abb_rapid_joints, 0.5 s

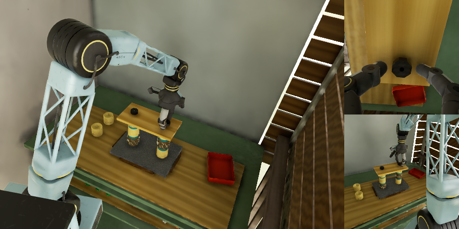R joints 28 15 -3 107 1 58 -17, 569 -291 270, 0 1 -100, 97 -24 0, 51, tips 0 -38 176, 30 124 157, 0 36 178, -30 125 157. Torso joints 466. Camera -344 -345 1062, 77 3 -64, 13 -98 12
MoveAbsJ [27.9,15.4,-2.5,106.8,1.3,57.9,-16.8], vmax, fine, tool0;
g_MoveTo 50.9;
Set_thumb [0.0,-38.1,175.9];
Set_index [30.3,124.3,157.4];
Set_middle [0.0,36.1,178.1];
Set_ring [-30.3,124.9,156.9];
Set_torso [465.9];

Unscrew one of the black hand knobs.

MoveAbsJ [21.2,15.7,-10.4,106.8,3.9,58.1,30.3], vmax, fine, tool0;
Set_thumb [0.0,-38.2,175.8];
Set_index [30.3,125.1,156.4];
Set_middle [0.0,35.9,178.2];
Set_ring [-30.3,124.8,157.0];
